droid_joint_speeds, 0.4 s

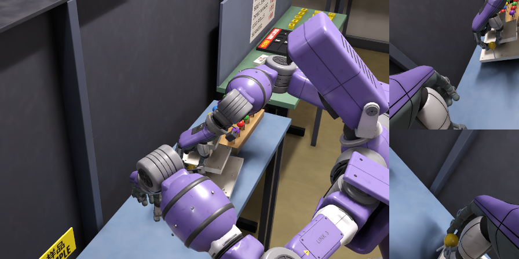R joints 132 12 -84 102 64 -83 72, 513 109 149, 0 0 -100, 94 34 0, 19, tips 15 30 124, 24 64 125, 6 63 125, -10 43 56. L joints 142 81 -83 98 109 -79 -20, 489 360 216, 0 0 -100, -77 64 0, 42, tips 15 -18 124, 24 -75 126, 6 -75 126, -10 -41 66. Torso joints 300. Camera 50 1063 980, 36 -75 -55, -90 -44 2

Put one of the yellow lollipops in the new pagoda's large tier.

[0.02, 0.08, 0.03, 0.10, 0.03, -0.04, 0.01, 0.96, 0.000, 0.000, 0.000, 0.000, 0.000, 0.000, 0.000, 0.000, 0.000, 0.000, 0.000, 0.000, 0.00, 0.00, 0.00, 0.00, 0.00, 0.00, 0.00, 0.56, 0.000, 0.000, 0.000, 0.000, 0.000, 0.000, 0.000, 0.000, 0.000, 0.000, 0.000, 0.000, 0.000]
